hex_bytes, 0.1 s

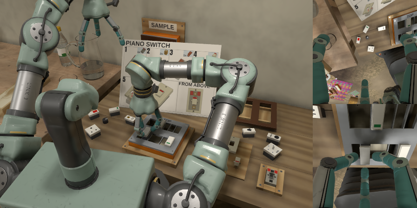R -64 617 693, -2 100 -1, 57 0 -82, 34, tips 0 -24 147, 22 13 147, -22 12 147. L -216 366 895, 0 100 0, 97 0 -23, 142, tips 0 82 147, 71 -41 147, -71 -41 147. Base. Camera 707, -2 59 80, 100 4 0

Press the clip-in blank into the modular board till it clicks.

8037F47FB800800800D5F8008178007ED7F98008107F4800800800800800800800000800800800800800800800800800800800800
